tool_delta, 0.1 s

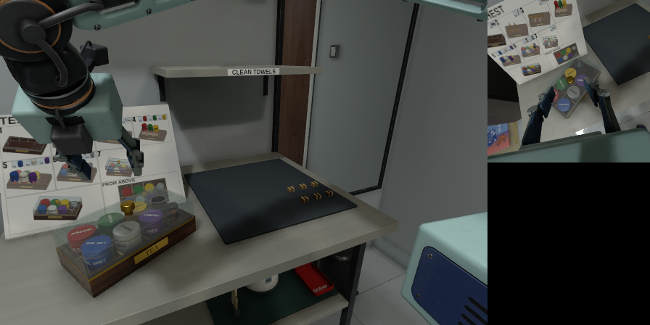R -227 170 418, -15 76 63, 97 0 23, 70. Camera 393, 0 36 93, 100 0 0

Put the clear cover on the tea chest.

done
